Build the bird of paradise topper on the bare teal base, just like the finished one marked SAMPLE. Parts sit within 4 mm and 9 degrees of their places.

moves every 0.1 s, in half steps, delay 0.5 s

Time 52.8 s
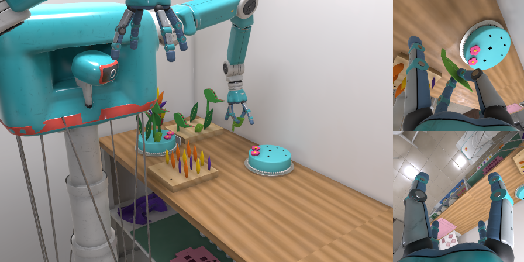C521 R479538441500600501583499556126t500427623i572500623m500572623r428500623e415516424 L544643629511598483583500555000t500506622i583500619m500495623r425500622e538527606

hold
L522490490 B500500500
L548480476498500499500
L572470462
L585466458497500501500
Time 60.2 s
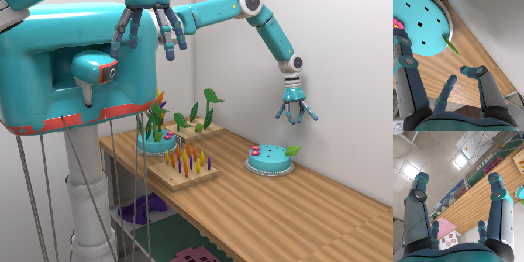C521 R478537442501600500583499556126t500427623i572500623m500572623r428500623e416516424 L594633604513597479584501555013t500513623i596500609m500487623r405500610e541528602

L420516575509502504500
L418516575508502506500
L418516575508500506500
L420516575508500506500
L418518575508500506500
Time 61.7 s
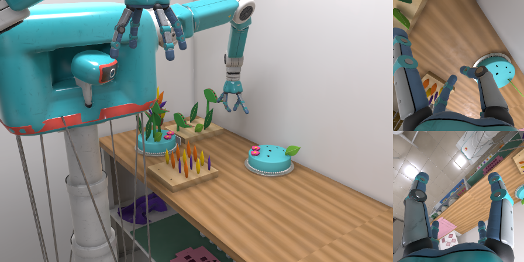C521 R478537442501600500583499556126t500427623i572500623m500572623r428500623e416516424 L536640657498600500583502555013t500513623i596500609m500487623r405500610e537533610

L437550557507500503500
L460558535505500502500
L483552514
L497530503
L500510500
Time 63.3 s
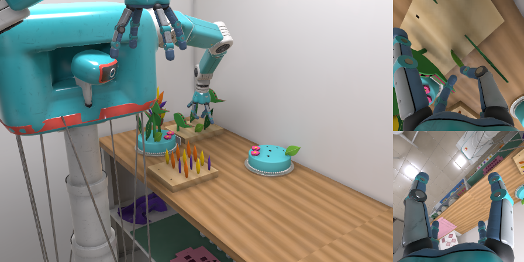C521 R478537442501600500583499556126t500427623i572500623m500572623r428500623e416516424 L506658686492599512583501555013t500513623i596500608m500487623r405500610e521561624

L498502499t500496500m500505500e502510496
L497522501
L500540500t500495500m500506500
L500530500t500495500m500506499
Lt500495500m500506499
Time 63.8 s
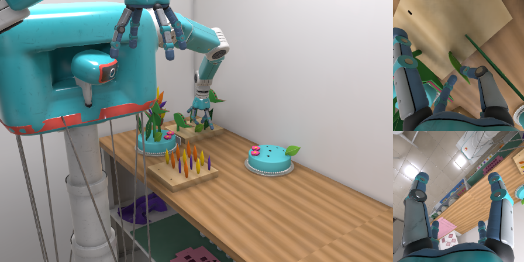C521 R478537442501600500583499556126t500427623i572500623m500572623r428500623e416516424 L505665685491599512583501556013t500513623i596500608m500487623r405500610e518567624

Lt500497498m500505497r499500499
Lt500491493i496500503m500516489r501500500
Lt500484488i495500504m500525481r503500503
L499496502t500482487i495500504m500527479r505500504
L500484500i495500504m500525480r505500504
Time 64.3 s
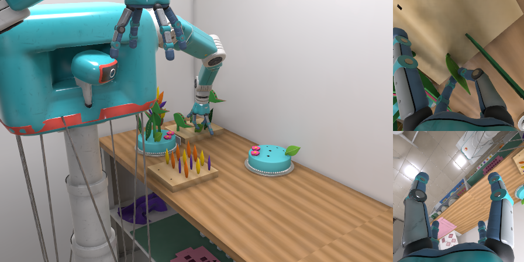C521 R478537442501600500583499556126t500427623i572500623m500572623r428500623e416516424 L505671686491599511583501556001t500507623i596500608m500493624r405500610e515573624

L500470500i495500504r505500504
L502458501i494500504r504500503
L500456500i494500504r503500502
L500470500i494500504
Li494500503
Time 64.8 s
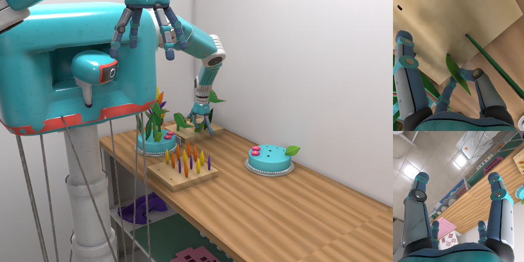C521 R478537442501600500583499556126t500427623i572500623m500572623r428500623e416516424 L505671686491599512583501556000t500506622i592500612m500495622r410500614e515573624

Li494500503r501500501
hold
Li495500502r502500501
Li496500502r501500500
hold
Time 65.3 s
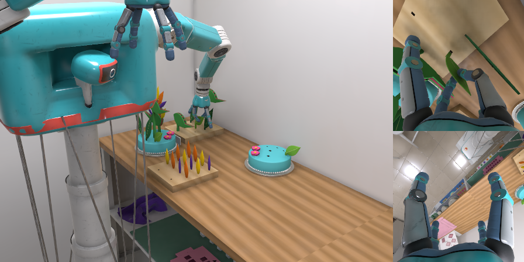C521 R478537442501600500583499556126t500427623i572500623m500572623r428500623e416516424 L506662685492599512583500556000t500506622i583500618m500495622r415500617e519565624

Lm500525481r502500501
L500494500r505500502
L502472501500498500500
L505446498500492500500
L521438488500474500500r504500502
L535446476500454500500
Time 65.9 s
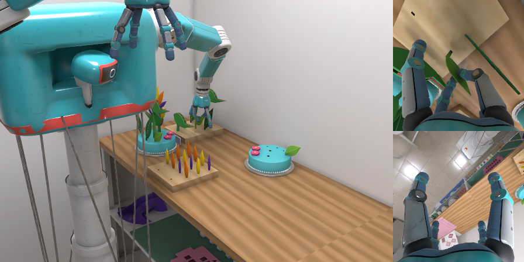C521 R478537442501600500583499556126t500427623i572500623m500572623r428500623e416516424 L506662685491599512583501556000t500506622i576500622m500495622r417500618e519565624

L544462472497442501500
L544478472497438501500e526484477
L544484472498438499500e525494478
L544486472498438499500e520488480
L544486472500438500500e517488486
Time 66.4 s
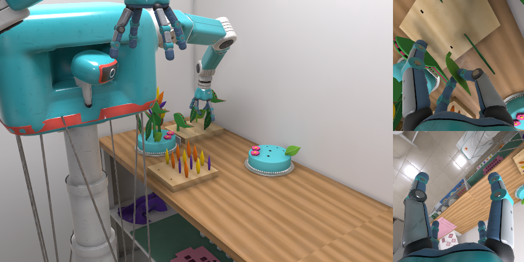C521 R478537442501600500583499556126t500427623i572500623m500572623r428500623e416516424 L508652683490599510574500567000t500506622i575500622m500495622r423500621e524557623

L546484471500438500500e517484481
L545488470498438499500
L544490472498438499500
L542494471500438500500
L544494472500438500500
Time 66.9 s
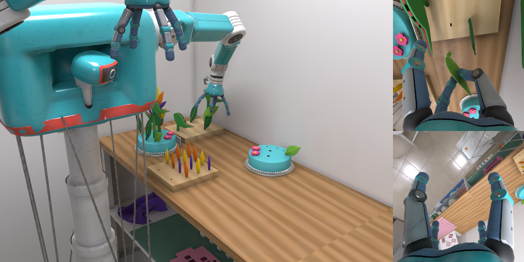C521 R478537442501600500583499556126t500427623i572500623m500572623r428500623e416516424 L520647675487599503526501596000t500506622i575500622m500495622r425500622e531551617

L544498472500438500500
L544500472501438498500
L544502472501438498500
L542504471500438500500
L543508469500438500500
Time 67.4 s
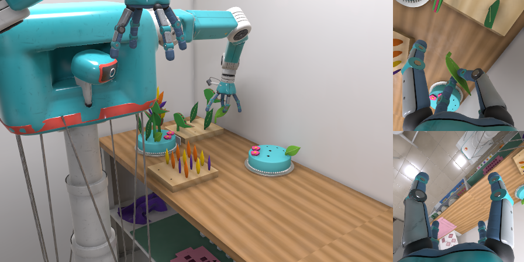C521 R478537442501600500583499556126t500427623i572500623m500572623r428500623e416516424 L532644667489599496469500595000t500506622i575500622m500495622r425500622e535548613

L543510469500438500500
L542512471500438500500
L544514472501436498500e503500497
L542518471501436498500
L542516471502438501500
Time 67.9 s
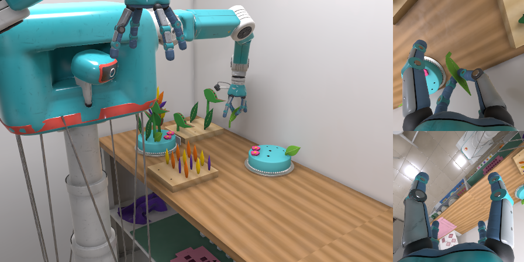C521 R478537442501600500583499556126t500427623i572500623m500572623r428500623e416516424 L544645659494599491422500563000t500506622i575500622m500495622r425500622e538546610

L543518469502438501500
L543518469501438498500
L543518469500438500500
L540518470502440501500
L533516476502450501500
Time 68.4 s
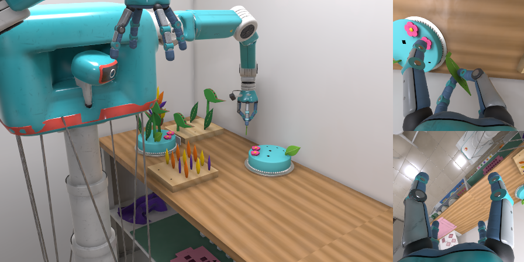C521 R478537442501600500583499556126t500427623i572500623m500572623r428500623e416516424 L556650651500600491400501509000t500506622i575500622m500495622r425500622e539546608

L523510484500464500500
L512504492501480498500
hold
hold
hold
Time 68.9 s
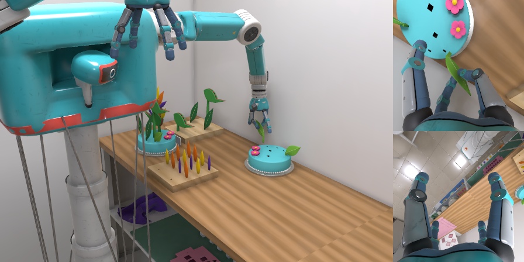C521 R478537442501600500583499556126t500427623i572500623m500572623r428500623e416516424 L568655643505600494411502455000t500506622i575500622m500495622r425500622e542549603

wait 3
L496500498
L495504498
L496508498
L497514501
L498518499
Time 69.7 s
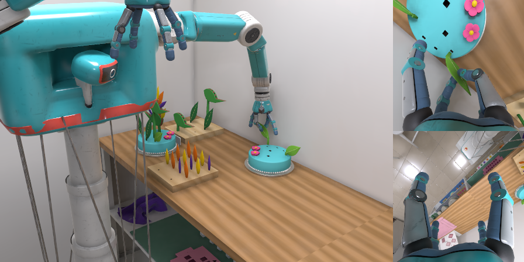C521 R478537442501600500583499556126t500427623i572500623m500572623r428500623e416516424 L570656641507600495417503444000t500506622i575500622m500495622r425500622e543550602

L500520500
L499518502
L497512501
L498506499
hold
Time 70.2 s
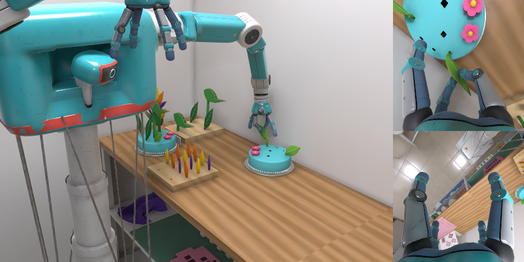C521 R478537442501600500583499556126t500427623i572500623m500572623r428500623e416516424 L569659641507600495417503444000t500506622i575500622m500495622r425500622e543552602

hold
hold
hold
hold
hold
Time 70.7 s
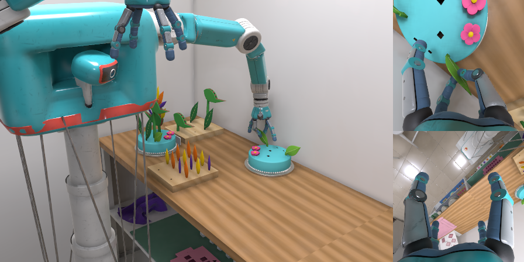C521 R478537442501600500583499556126t500427623i572500623m500572623r428500623e416516424 L569663641507600495417503444000t500506622i575500622m500495622r425500622e542556602

L499498502t500490494m500513492
L499500502t500499500m500501500
Lt500502500m500499500
Lt500503500m500498500
L500496500t500504499m500497499
L500492500t500508500i506500497m500491500r494500497
L500474500t500515500i512500494m500483500r487500493
L499454502502502501500t500512501i512500493r484500490
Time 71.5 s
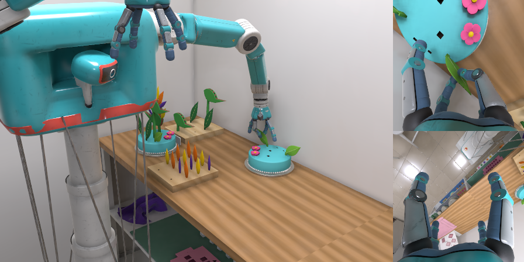C521 R478537442501600500583499556126t500427623i572500623m500572623r428500623e416516424 L569663641507600495417503444000t500507623i575500622m500493623r425500622e542556602

L487442509502514501500t500508501i511500493r487500492
L472442518500528500500i509500493r490500493
L457458527498544499500i508500493r494500495
L445474534500558500500i506500495r497500497
L441482539500564500500r498500498
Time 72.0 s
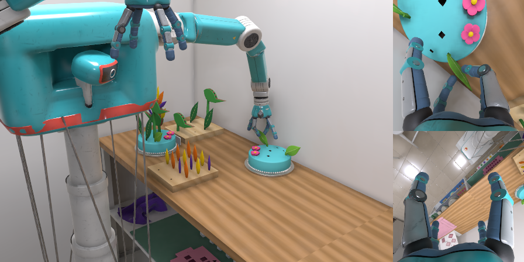C521 R478537442501600500583499556126t500427623i572500623m500572623r428500623e416516424 L569660641507600495417503444023t500519622i583500618m500483623r417500618e542554602

L441482539500564500500
L440482536500564500500
L438482535500564500500
L440484536500566500500r497500497
L439486538500566500500r497500497
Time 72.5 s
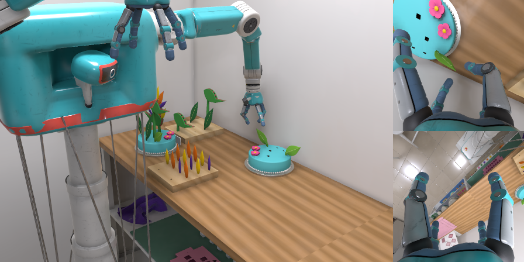C521 R478537442501600500583499556126t500427623i572500623m500572623r428500623e416516424 L559649647504600494402503478036t500524623i595500609m500475623r407500611e541542605

L437488537501564498500
L440490536501564498500
L440494536500566500500
L438498535500566500500
L437500537501564498500
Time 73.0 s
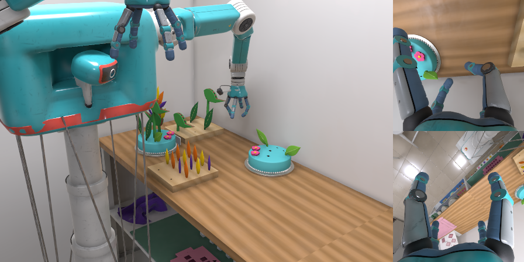C521 R478537442501600500583499556126t500427623i572500623m500572623r428500623e416516424 L543645657499600492407502538036t500524623i596500608m500475623r406500610e538541610

L439500538501564498500
L440504536501566498500
L438508535503566499500
L438510535503564499500e478530519
L438512535500564500500
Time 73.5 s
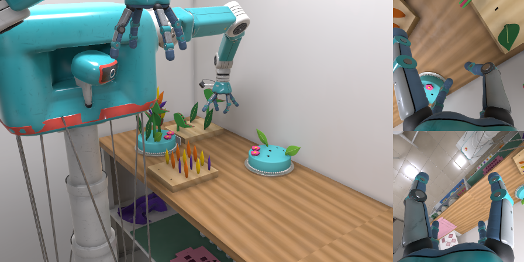C521 R478537442501600500583499556126t500427623i572500623m500572623r428500623e416516424 L526644666496600494445503584036t500524623i596500608m500475623r406500610e534543615

L440514534500564500500
L440514536501564498500
L438516535501566498500
L436518535501566498500
L438516535503564499500
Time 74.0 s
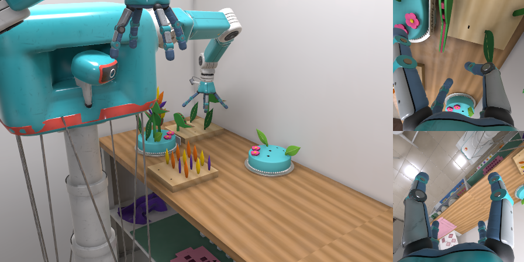C521 R478537442501600500583499556126t500427623i572500623m500572623r428500623e416516424 L510646676493600498502502600036t500524623i596500608m500475623r406500610e528549620

L440514534503562499500
L450512528501552498500
L462510520501538498500
L482504511501520498500
L494500504500506500500
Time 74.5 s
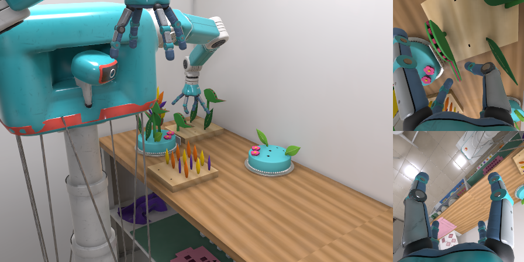C521 R478537442501600500583499556126t500427623i572500623m500572623r428500623e416516424 L493651685494600502559502581036t500524623i596500608m500475623r406500610e517557628

hold
hold
hold
hold
hold
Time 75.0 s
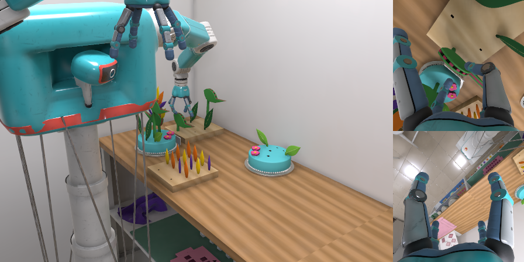C521 R478537442501600500583499556126t500427623i572500623m500572623r428500623e416516424 L483654691496600504583501555036t500524623i596500608m500475623r406500610e507562632

L501514498t500495500m500503501r498500498
L501530498t500494500m500504501
L501532498501500498500t500494500m500504500
L500524500t500494500m500506500
L500512500t500494500m500506500
L500502500t500494500m500505500
Lt500494500m500506500
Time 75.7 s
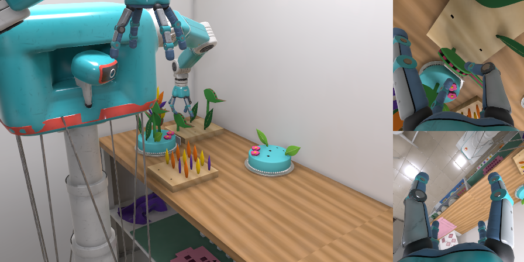C521 R478537442501600500583499556126t500427623i572500623m500572623r428500623e416516424 L484655691495600504583502556035t500523623i596500608m500476623r406500611e506563632

Lt500494500m500506500
Lt500494500m500506500
Lt500494496m500509495
Lt500485489i496500503m500524484r500500499
Lt500476481i495500504m500535471r502500502
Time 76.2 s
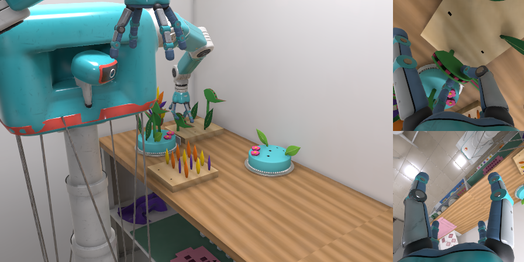C521 R478537442501600500583499556126t500427623i572500623m500572623r428500623e416516424 L484661691496600504583501556017t500514624i596500608m500483624r407500611e504567632

L500484500t500474480i495500504m500535470r504500503e511496496
L500468500i495500504m500535470r505500503
L500456500i495500504r505500503
L500456500i494500504r506500504
L500470500i494500504r506500503
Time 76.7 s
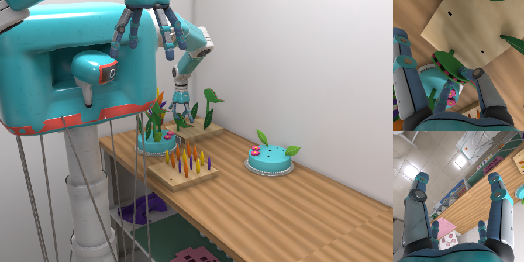C521 R478537442501600500583499556126t500427623i572500623m500572623r428500623e416516424 L484661691496600504583501556010t500510623i595500609m500486623r407500611e504567632

Li494500504r506500503
Li494500503r506500503
L500498500i494500503r505500503
Li494500503r505500502
hold
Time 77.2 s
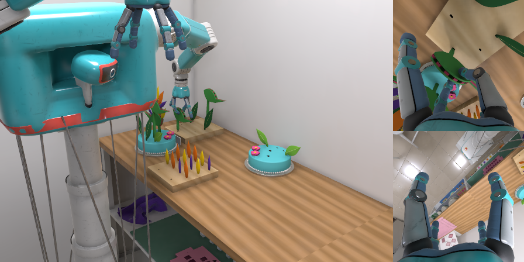C521 R478537442501600500583499556126t500427623i572500623m500572623r428500623e416516424 L484653691496600505583501556008t500509622i588500615m500487623r414500616e508562632

Li496500502r502500501
hold
L503496497
L519490482
L541482464
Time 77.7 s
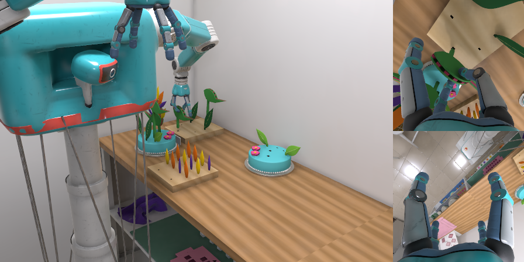C521 R478537442501600500583499556126t500427623i572500623m500572623r428500623e416516424 L484652691496600504583501556008t500509622i579500620m500487623r423500621e508561632

L562474447
L572470434
L577468427
L577468427497500501500
L577468427
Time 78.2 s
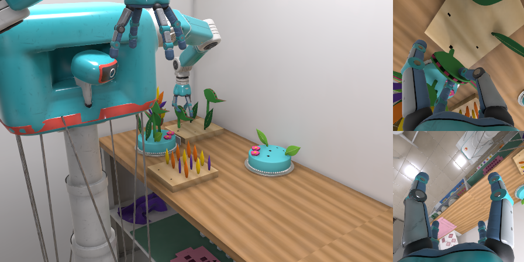C521 R478537442501600500583499556126t500427623i572500623m500572623r428500623e416516424 L486651688496600504583501556008t500509622i576500622m500487623r425500622e510559631

L578470430
L579474428498500499500
L580478426
L578480426497500501500
L580484426496500500500
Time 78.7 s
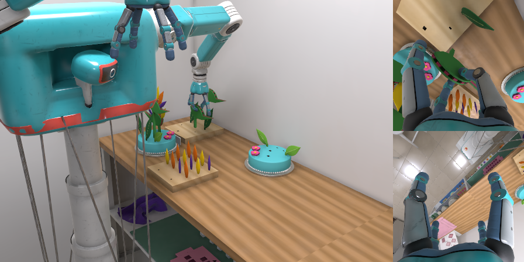C521 R478537442501600500583499556126t500427623i572500623m500572623r428500623e416516424 L506643670496600504583501556008t500509622i575500622m500487623r425500622e528543621

L580488426
L578492426
L578496426498500499500
L579500424
L578504426
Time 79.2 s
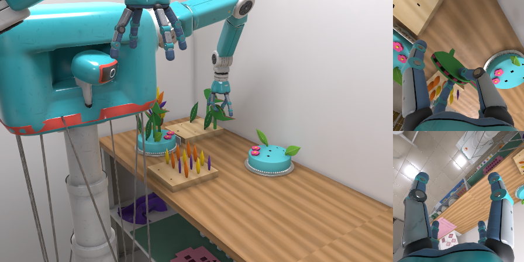C521 R478537442501600500583499556126t500427623i572500623m500572623r428500623e416516424 L527638650496600503583502556008t500509622i575500622m500487623r425500622e536527609

L579506428497498501500
L579508428
L577510427
L575510427498498499500
L570514433
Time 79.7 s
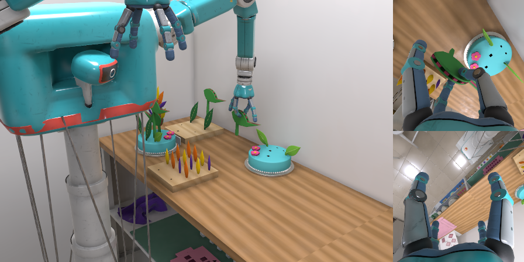C521 R478537442501600500583499556126t500427623i572500623m500572623r428500623e416516424 L549637629497600501584502555008t500509622i575500622m500487623r425500622e538519603

L550526453
L529534476
L510524492
L501506498501500498500
hold
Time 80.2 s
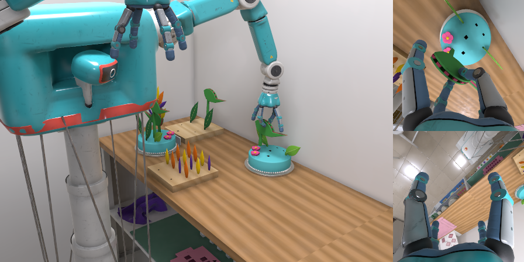C521 R478537442501600500583499556126t500427623i572500623m500572623r428500623e416516424 L571640609498600499583502555008t500509622i575500622m500487623r425500622e539522602

hold
hold
hold
hold
hold
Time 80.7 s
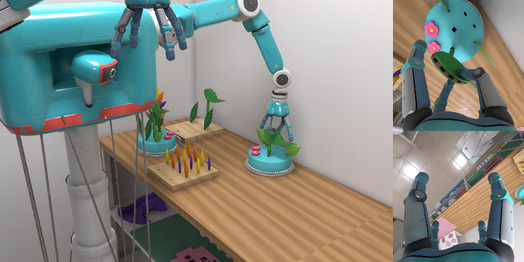C521 R478537442501600500583499556126t500427623i572500623m500572623r428500623e416516424 L577646604498600499583502555008t500509622i575500622m500487623r425500622e540531604

L498500504499502502500
L499504506
L500510504
L497514501
L497516501
L499518502
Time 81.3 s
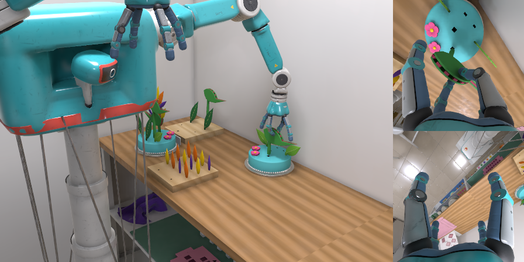C521 R478537442501600500583499556126t500427623i572500623m500572623r428500623e416516424 L576646604498600499583502555008t500509622i575500622m500487623r425500622e540531604

L500516500
L498512499
L499504502
hold
hold
